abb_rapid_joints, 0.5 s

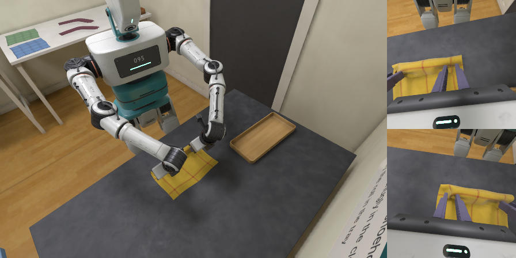R joints 87 2 -111 34 -62 103 -157, 492 -118 47, -50 -6 -87, -13 99 0, 24. L joints 82 5 -96 44 111 -101 47, 471 63 47, -50 -6 -87, -12 99 1, 24. Torso joints 342. Base. Camera 987 -241 836, -58 34 -74, 55 83 -5
T_ROB_R: MoveAbsJ [86.6,2.0,-111.3,33.9,-62.0,103.1,-157.2], vmax, fine, tool0;
T_ROB_R: g_MoveTo 23.7;
T_ROB_L: MoveAbsJ [82.5,5.2,-96.1,44.2,111.0,-101.0,46.8], vmax, fine, tool0;
T_ROB_L: g_MoveTo 23.8;
Set_torso [342.1];
Set_base [0.0,0.0,0.0];

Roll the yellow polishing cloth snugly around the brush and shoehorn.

T_ROB_R: MoveAbsJ [96.4,9.3,-112.4,47.9,-63.7,92.2,-152.5], vmax, fine, tool0;
T_ROB_L: MoveAbsJ [91.2,11.6,-98.1,56.9,107.0,-93.5,52.2], vmax, fine, tool0;
